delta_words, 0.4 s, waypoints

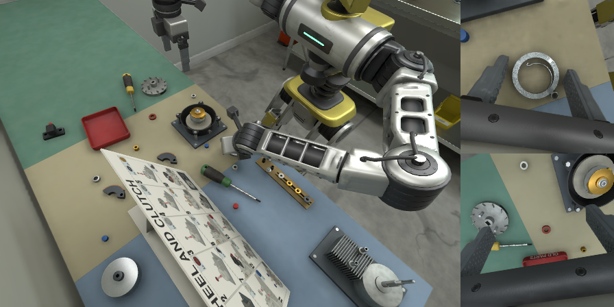R -142 397 608, 0 100 0, 56 0 -83, 110. L 45 576 414, -11 85 51, 98 0 21, 67. Base. Camera 594, 4 83 56, 100 -5 0

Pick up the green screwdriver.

R right 0 L left 9 up 34 near 2 tipnear 5 ccw 5 tipright 1 B500500500
